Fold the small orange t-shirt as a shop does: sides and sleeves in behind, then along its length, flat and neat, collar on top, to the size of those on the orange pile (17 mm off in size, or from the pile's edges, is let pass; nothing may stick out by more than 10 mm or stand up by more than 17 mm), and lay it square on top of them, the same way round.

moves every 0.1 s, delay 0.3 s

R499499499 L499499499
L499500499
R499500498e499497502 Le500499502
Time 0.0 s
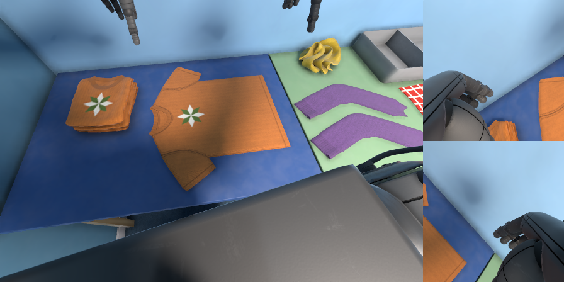C562 R544550357500600500471500596081t513490603i518589604m503590605r489590602l476588586e598496276 L455551349500600500529500404081t513510603i518411604m503410605r489410602l476412586e407500272 E483561

Re500494502 Le499496502
R500500498e500490503 L500500498e499493503
Re499486504 Le499490504
Re499483505 Le499488505
Re498479506 Le499485506
R499500499e498477508 Le498483506
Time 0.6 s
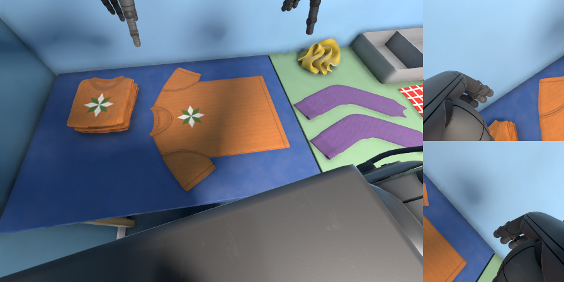C562 R544552357500600500471500596081t513490603i518589604m503590605r489590602l476588586e598496277 L455553349500600500529500404081t513510603i518411604m503410605r489410602l476412586e407500273 E483561

Re497474509 L499500499e499482507
Re497473510 Le499482508
Re496472510 Le499482508
Re496473511 Le499482508
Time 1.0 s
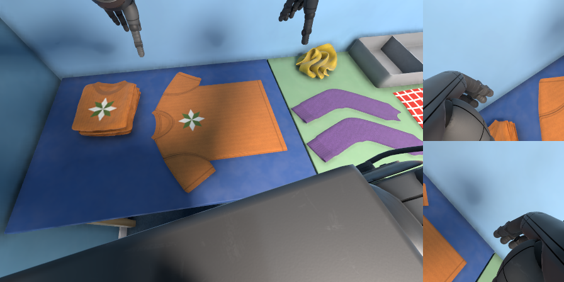C562 R544559357500600500471500596081t513490603i518589604m503590605r489590602l476588586e597496278 L455560349500600500529500404081t513510603i518411604m503410605r489410602l476412586e407501275 E483561

Re496473511 Le500482509
R499499498e496474512 Le500482509
Re496475513 Le500483509
Re497478513 L499499498e500484508
